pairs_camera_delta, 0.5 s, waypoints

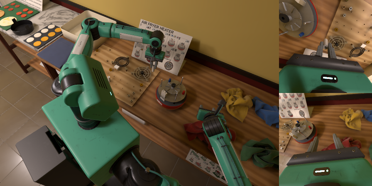R 350 81 913, 23 -28 93, 96 24 -16, 52. L 91 -171 1132, -1 58 81, -93 -32 21, 16. Base. Camera 1887, 1 -58 -81

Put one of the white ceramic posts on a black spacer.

R: position x=+1 y=+1 z=+0 | L: position x=+183 y=+30 z=-58 rotation rx=+0.1 ry=+0.2 rz=-0.2 grip=-16 | base forward=+0 left=+0 turn_left=+0.0
